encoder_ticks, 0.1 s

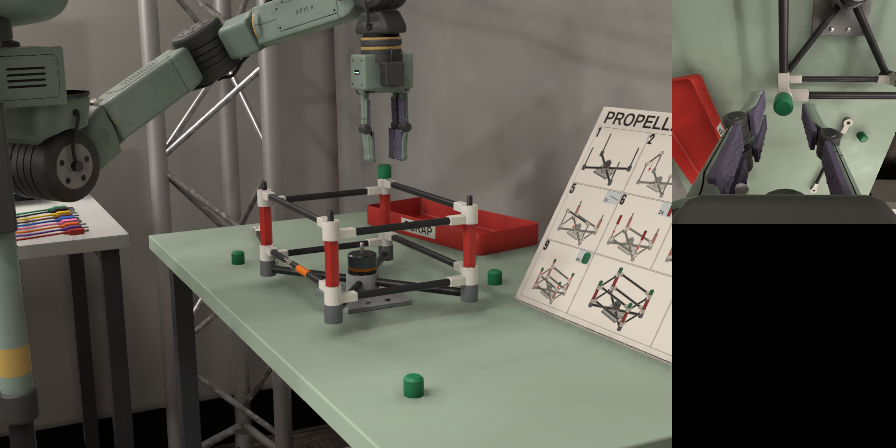R joints -20 114 77 88 -114 -102 29, 672 -246 197, 0 0 -100, -97 22 0, 36. Torso joints 578. Base. Camera -239 -1395 389, 57 80 -21, 81 -58 -3
1817,3347,2925,3055,747,886,2382,36,578,0,0,2048

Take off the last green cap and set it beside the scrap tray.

1812,3331,2932,3075,761,899,2374,36,578,0,0,2048
